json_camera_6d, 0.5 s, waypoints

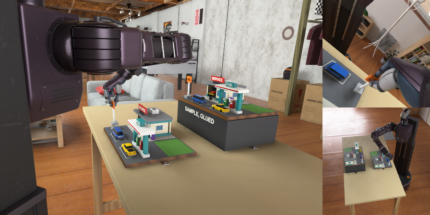R -195 -16 925, -2 97 25, -92 8 -38, 0, tips 13 31 105, 14 45 106, 6 37 54, -8 35 48, -18 35 43. Base. Camera 1187, 3 -97 -25
{"arm": {"position": [-0.195, -0.016, 0.925], "rotation": [0.386, 0.242, -0.890, -0.922, 0.076, -0.379], "gripper": 0.000, "thumb": [0.013, 0.031, 0.105], "index": [0.014, 0.045, 0.106], "middle": [0.006, 0.037, 0.054], "ring": [-0.008, 0.035, 0.048], "little": [-0.018, 0.035, 0.043]}, "base": [0.000, 0.000, 0.000]}

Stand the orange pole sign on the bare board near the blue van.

{"arm": {"position": [-0.198, -0.011, 0.922], "rotation": [0.321, 0.251, -0.913, -0.943, -0.006, -0.333], "gripper": 0.000, "thumb": [0.014, 0.039, 0.102], "index": [0.015, 0.036, 0.103], "middle": [0.006, 0.037, 0.054], "ring": [-0.008, 0.035, 0.048], "little": [-0.018, 0.035, 0.043]}, "base": [0.000, 0.000, 0.000]}
